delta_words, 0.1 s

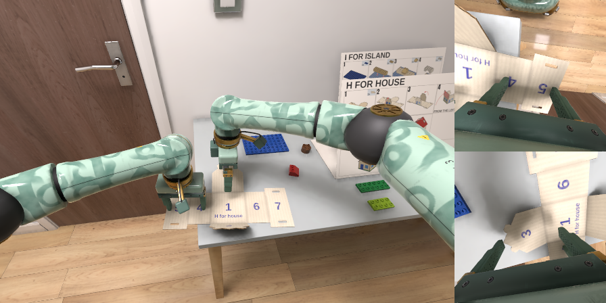R 0 483 406, -1 100 -1, 4 -1 -100, 110. L -116 523 316, -1 100 1, -100 -1 -3, 85. Base. Head -9 44. Camera 537, 0 70 71, 100 0 0

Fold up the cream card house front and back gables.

R left 1 up 21 near 16 tipnear 1 ccw 1 L left 1 down 6 tipleft 1 open 1 B500500500 E501500
